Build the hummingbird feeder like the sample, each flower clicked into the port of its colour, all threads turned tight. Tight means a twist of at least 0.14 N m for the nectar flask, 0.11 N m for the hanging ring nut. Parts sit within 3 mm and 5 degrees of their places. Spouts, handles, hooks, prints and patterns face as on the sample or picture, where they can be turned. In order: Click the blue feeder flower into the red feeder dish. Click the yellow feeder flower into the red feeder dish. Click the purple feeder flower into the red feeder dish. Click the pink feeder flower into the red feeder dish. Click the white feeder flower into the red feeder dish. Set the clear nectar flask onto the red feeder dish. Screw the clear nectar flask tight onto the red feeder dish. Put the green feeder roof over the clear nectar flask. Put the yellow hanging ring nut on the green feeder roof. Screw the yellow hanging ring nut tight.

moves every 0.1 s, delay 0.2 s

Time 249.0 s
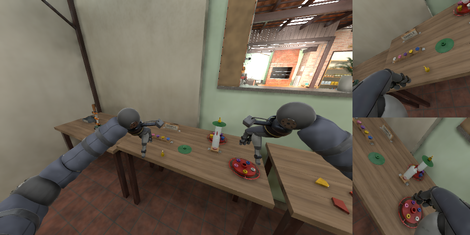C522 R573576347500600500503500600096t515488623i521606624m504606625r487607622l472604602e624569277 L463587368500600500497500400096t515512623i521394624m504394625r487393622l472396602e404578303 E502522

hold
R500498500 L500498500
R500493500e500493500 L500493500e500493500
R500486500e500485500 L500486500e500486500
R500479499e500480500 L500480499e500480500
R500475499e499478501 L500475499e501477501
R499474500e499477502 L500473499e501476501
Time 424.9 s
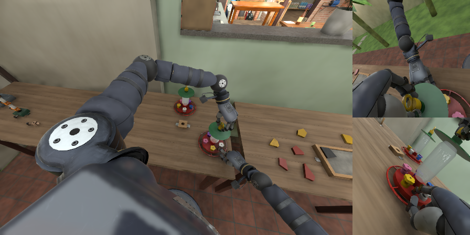C552 R570674310489595528466470589000t533578594i530616618m505540564r490538558l478537554e608605206 L557625335501600500458500591017t515469624i524438625m506437624r490458556l478458551e476560353 E541552

Ri498485505 L502501501501553501500
Ri498485506 L502501501501553501500t500486496i499506498e546497480
Ri498485506 L501501501501553500500t500493498i499503499m500503499
Ri498484506 L501501501501553500500t499500500i500499500m500499500e533492482
Ri498481506 L501501501501547501500t500501500i500498500m500498500
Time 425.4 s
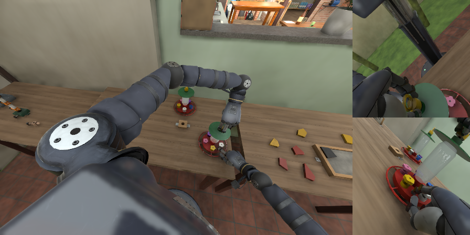C552 R570674310489595528466470589000t533578594i530615619m505540564r490538558l478537554e608605206 L557624335501600499543500590017t516469624i524438625m506437624r490458556l478458551e496560346 E541552

Ri497480506 L501500502501536501500t499502500i500497500m500497500
Ri497479506 L501500502501522500500t499503500i500496500m500496500
R501510497i497479506 L500500502502510500500m500497500
Ri497479506 Lm500499500
Ri498479506 Lt500502500i500499500m500499500r500500503l501502504
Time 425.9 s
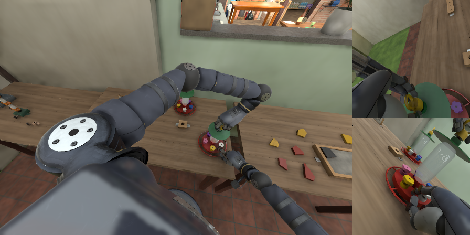C552 R570674310489595528467470589000t533578594i529613620m505540564r490538558l478537554e608605206 L557625335500600499592500538024t516473624i524434625m506433624r490458556l478458551e507557340 E541552

Ri498479506 L502501501r500501504l500501503
Ri498479506 Li500499501m500499501l501503504
Lr500502505l501501504
Ri498479505 Li500499500r500501505
Lr500501505l500500503
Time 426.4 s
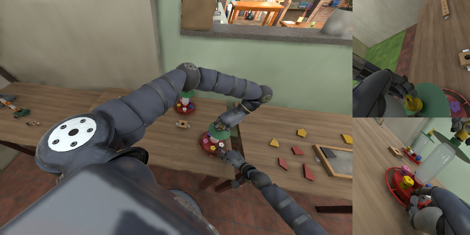C552 R570673311489595528467469589000t533578594i529611621m505540564r490538558l478537554e608605206 L557625335500600500593500536029t515475624i524431625m506431625r490458559l478460554e508557340 E541552

Lr500500502
Ri498479505 Lm500499500r500500502l500500502
hold
hold
hold
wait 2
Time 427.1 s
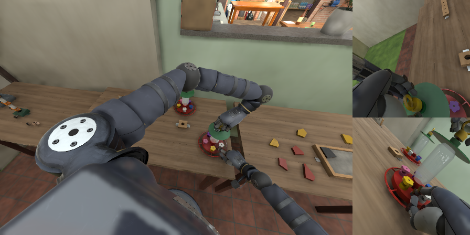C552 R570673311489595529467469589000t533578594i529610621m505540564r490538558l478537554e608605206 L557625335500600500593500536030t515476624i524431625m506430625r490460566l479461560e508557340 E541552

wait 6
Ri497480504
hold
L501500501499496500500
L500500502499486500500
L500501502500474500500e491502506
L500502502500460500500
Ri498480505 L500501501500450500500
